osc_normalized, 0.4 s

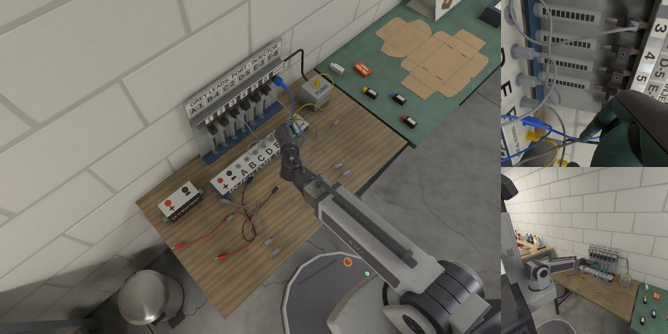R 708 -61 951, 29 -81 -51, 96 26 13, 12, tips 15 26 122, 15 70 123, 7 36 87, -9 32 78, -18 32 70. Base. Camera 240 375 1949, 38 -20 -90, -50 -87 -2

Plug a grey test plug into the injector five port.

[-0.296, -0.239, -0.047, 0.177, -0.435, -0.433, 0.75, 0.000, 0.000, 0.000, 0.000, 0.000, 0.000, 0.000, 0.000, 0.000, 0.000, 0.000, 0.000, 0.000, 0.000, 0.000, 0.000, 0.000, 0.000]
